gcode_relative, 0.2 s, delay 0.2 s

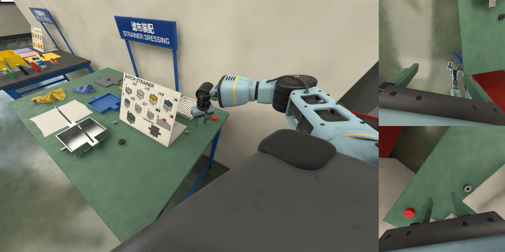R 554 -369 73, 7 -1 -100, 19 98 1, 45. L 422 386 377, 0 0 -100, 0 -100 0, 110. Base. Head -32 46. Camera 146 -42 582, 59 -36 -72, -52 -85 0

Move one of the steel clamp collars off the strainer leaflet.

T1 G91 G1 X0.9 Y10.6 Z-1.1 A-0.9 B-5.2 C3.5 S45.1
